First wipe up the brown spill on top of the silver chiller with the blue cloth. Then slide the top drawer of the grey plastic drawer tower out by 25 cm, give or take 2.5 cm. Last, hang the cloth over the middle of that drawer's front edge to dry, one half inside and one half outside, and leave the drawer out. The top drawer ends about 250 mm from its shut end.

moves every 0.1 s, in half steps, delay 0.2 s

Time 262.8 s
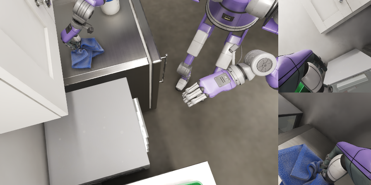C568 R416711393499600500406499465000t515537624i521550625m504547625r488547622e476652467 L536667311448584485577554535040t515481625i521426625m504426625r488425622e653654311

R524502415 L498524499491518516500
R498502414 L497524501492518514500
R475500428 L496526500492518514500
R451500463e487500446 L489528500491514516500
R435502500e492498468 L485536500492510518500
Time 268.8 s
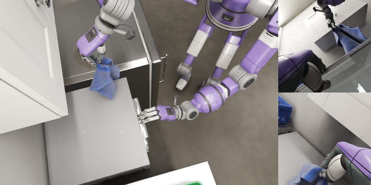C568 R455652338491599495412490454000t515537624i521550625m504547625r488547622e471638420 L493716306407527475526596507019t515469624i521435625m505435624r488436622e608718353

L551500514m500516493
L571500518
L580500522
L584500524t508449467i499531485m500515493
L582500523
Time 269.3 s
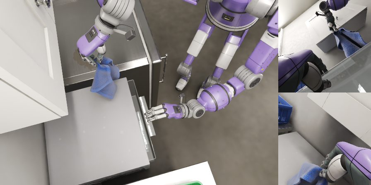C568 R455652338491599495412490454000t515537624i521550625m504547625r488547622e471638420 L507716309407527474526596507018t515470624i521436625m505436625r488436622e623723356

L584500522
L583500521
L584500522
L584500524
L584500522
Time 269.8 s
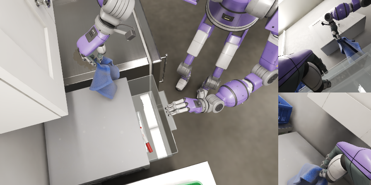C568 R455652338491599495412490454000t515537624i521550625m504547625r488547622e471638420 L527716315407527474526596507018t515470624i521436625m504436624r488437622e645724362

L582500523
L574500520
L563500517
L547500512
L529500508
